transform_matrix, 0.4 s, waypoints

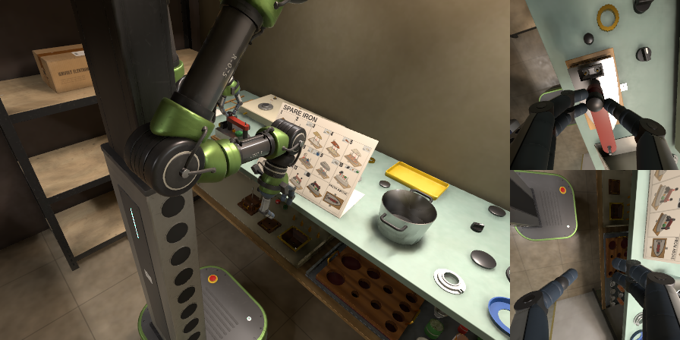R 161 -217 164, 31 1 -95, 95 4 31, 49, tips 0 -34 146, 12 32 147, -12 32 147. L 469 388 147, -1 0 -100, 94 -34 -1, 21, tips 0 20 145, 12 -18 147, -12 -18 146. Base. Camera -364 -641 775, 57 58 -59, 73 -68 4
right matrix: -0.039 0.951 0.307 0.161 0.999 0.038 0.010 -0.217 -0.002 0.308 -0.952 0.164; gripper: 0.049; thumb: 0.000 -0.034 0.146; index: 0.012 0.032 0.147; middle: -0.012 0.032 0.147
left matrix: 0.342 0.940 -0.007 0.469 0.940 -0.342 0.004 0.388 0.002 -0.008 -1.000 0.147; gripper: 0.021; thumb: 0.000 0.020 0.145; index: 0.012 -0.018 0.147; middle: -0.012 -0.018 0.146
base: 0.000 0.000 0.000

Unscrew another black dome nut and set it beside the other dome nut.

right matrix: -0.039 0.951 0.308 0.161 0.999 0.038 0.010 -0.217 -0.002 0.308 -0.951 0.164; gripper: 0.050; index: 0.012 0.033 0.147; middle: -0.012 0.033 0.147
left matrix: 0.976 0.216 -0.001 0.469 0.216 -0.976 -0.001 0.388 -0.001 0.001 -1.000 0.147; gripper: 0.020; index: 0.012 -0.016 0.147; middle: -0.012 -0.016 0.146
